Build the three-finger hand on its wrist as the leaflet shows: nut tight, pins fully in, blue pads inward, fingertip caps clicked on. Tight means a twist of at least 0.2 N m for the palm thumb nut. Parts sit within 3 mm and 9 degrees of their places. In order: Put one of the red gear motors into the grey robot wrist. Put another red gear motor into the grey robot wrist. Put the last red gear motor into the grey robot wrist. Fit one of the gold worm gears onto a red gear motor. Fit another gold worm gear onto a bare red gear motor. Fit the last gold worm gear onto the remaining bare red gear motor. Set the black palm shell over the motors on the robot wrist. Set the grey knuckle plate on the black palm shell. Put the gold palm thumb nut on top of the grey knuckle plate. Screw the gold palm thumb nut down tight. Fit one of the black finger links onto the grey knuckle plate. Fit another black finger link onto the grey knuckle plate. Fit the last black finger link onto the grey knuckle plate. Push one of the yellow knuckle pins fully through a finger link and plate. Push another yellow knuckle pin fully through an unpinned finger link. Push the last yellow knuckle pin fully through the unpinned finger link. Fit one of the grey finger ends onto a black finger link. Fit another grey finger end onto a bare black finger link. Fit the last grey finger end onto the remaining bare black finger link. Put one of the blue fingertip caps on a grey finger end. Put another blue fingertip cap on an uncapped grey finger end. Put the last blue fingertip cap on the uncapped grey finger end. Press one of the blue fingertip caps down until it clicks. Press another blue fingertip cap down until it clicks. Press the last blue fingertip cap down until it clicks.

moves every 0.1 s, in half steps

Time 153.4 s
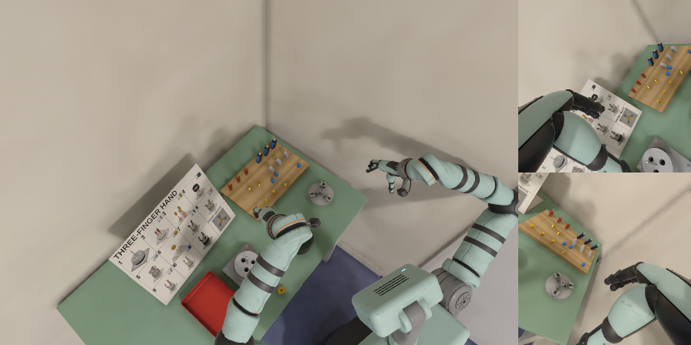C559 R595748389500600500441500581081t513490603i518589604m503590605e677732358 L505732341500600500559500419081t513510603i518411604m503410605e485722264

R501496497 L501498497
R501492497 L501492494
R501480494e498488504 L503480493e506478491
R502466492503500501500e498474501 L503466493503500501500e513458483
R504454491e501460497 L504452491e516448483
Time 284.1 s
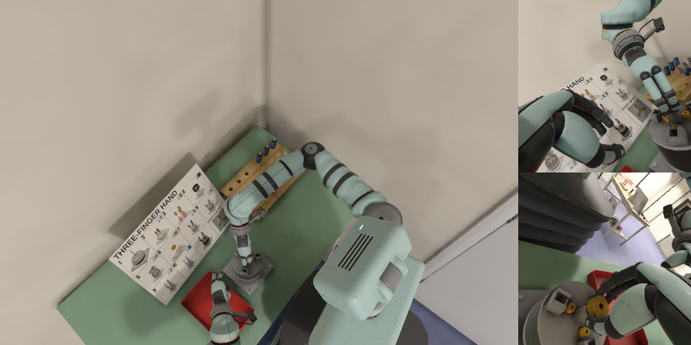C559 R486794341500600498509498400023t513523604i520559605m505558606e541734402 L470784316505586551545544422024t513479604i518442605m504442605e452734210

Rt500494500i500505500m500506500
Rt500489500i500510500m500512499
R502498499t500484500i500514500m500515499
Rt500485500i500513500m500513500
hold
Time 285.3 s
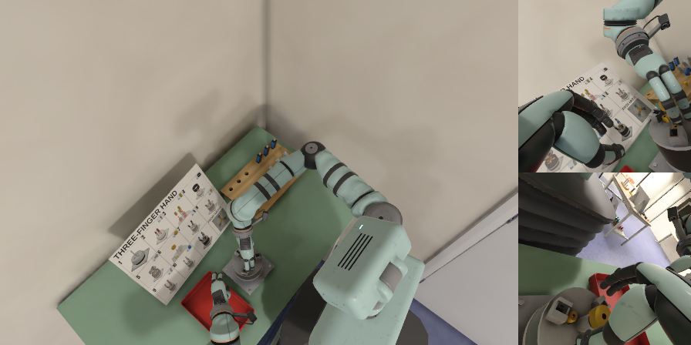C559 R490795337500600499509499400062t513502604i520577606m506576605e541733403 L470784316505586551545544422024t513479604i518442605m504442605e452734210

R535498455503500501500
R512498462
R493498469
R481498477
R470496486
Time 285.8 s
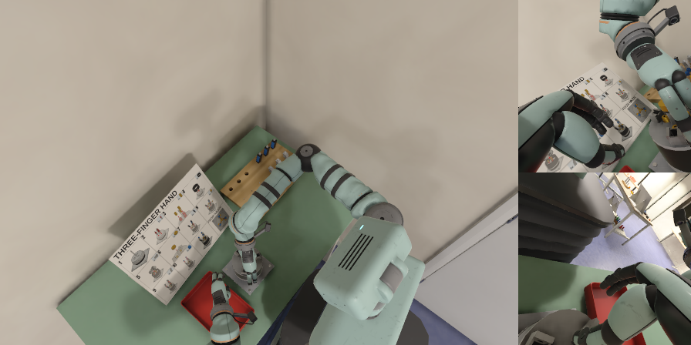C559 R490795329500600500509500400062t519502604i520577606m506576605e537733400 L470784316505586551545544422024t513479604i518442605m504442605e452734210

R459496495t495500500
R457498506t491498500
R465500519t486493500
R487502529t486488499
R515500528t491488498
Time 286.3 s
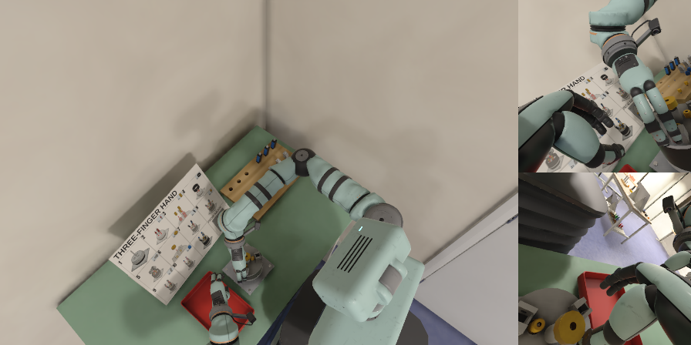C559 R483795331500600500509500400062t510502604i520577606m506576605e534734397 L469785316505586551545544422024t513479604i518442605m504442605e452734210

R538496519t499496499
R548496505t503500500
R544496491t507503501e517494513
R534498479t510506502e505492504
R509498473t507508501
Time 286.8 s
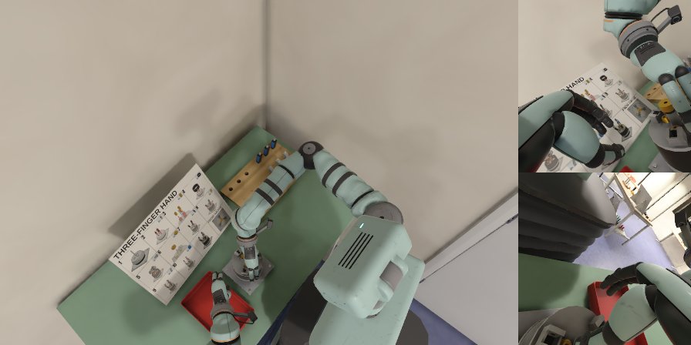C559 R492795331499600500509500400063t513501604i520577606m506576605e539732402 L470784316505586551545544422024t513479604i518442605m504442605e452734210

R485498476t502504501
R467498485t499501500
R457498496t496499500
R460498508t491497499
R470500521t489491499
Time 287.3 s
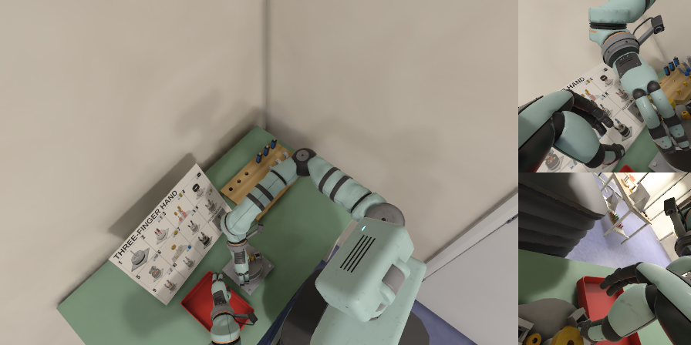C559 R484794328500600500508500400054t515510605i520577606m506576605e533733396 L470784315505586551545544422024t513479604i518442605m504442605e452734210

R492502529t491488499 L499498503
R517500527t495489499
R538496516t500498500
R547496504t503501500
R544496491t507504501
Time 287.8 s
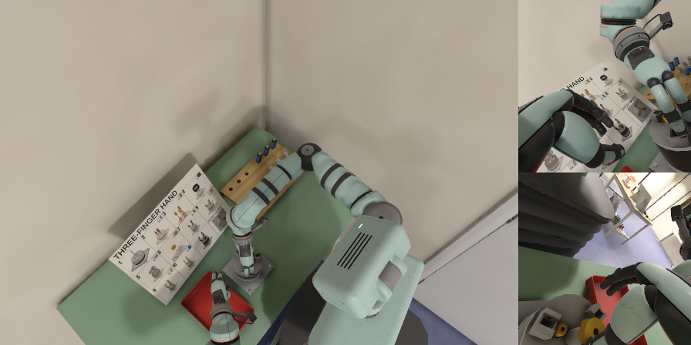C559 R489795334499600500509500400068t508496603i520577606m506576605e538733401 L470784316505586551545544422024t513479604i518442605m504442605e452734210

R532496480t508507501
R510498475t505508501
R485498476t501504500
R467498485t499500500
R457498496
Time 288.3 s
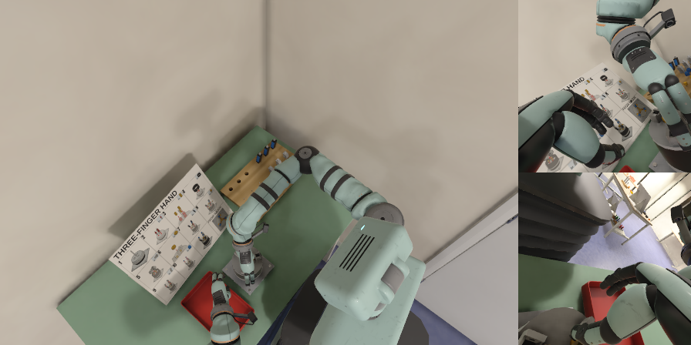C559 R488795328500600500508500400057t523507605i520577606m506576605e536734399 L470784316505586551545544422024t513479604i518442605m504442605e452734210

R459500509t491497500
R468500520t489491500e489498490
R489502528t488487499
R517500527t493488498
R539496518t499497499
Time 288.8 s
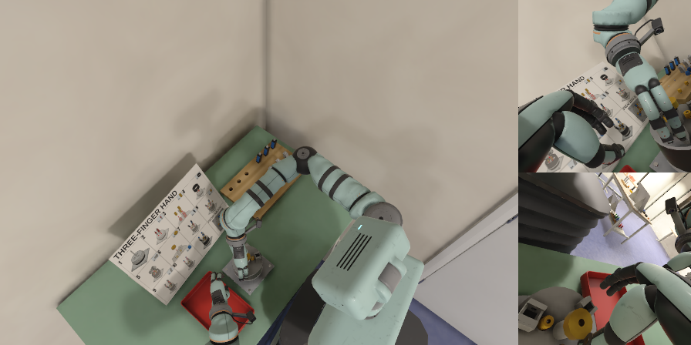C559 R485795333500600500509500400065t508499604i520577606m506576605e535733398 L469785316505586551545544422024t513479604i518442605m504442605e452734210

R548496505t503501500
R544498491t506503501
R532496480t509506502
R509496473t506507501
R485498476t502504500
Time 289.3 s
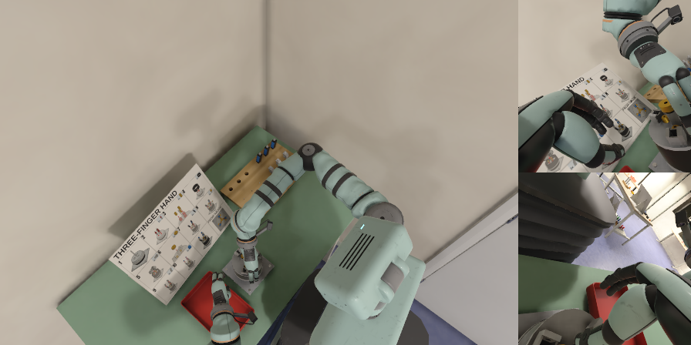C559 R491795330499600500509500400062t515502605i520577606m506576605e539733401 L470784316505586551545544422024t513479604i518442605m504442605e452734210

R467498485t499501500
R459498495t496499500
R459498506t491497500
R468500520t489491500
R489502528t488487499
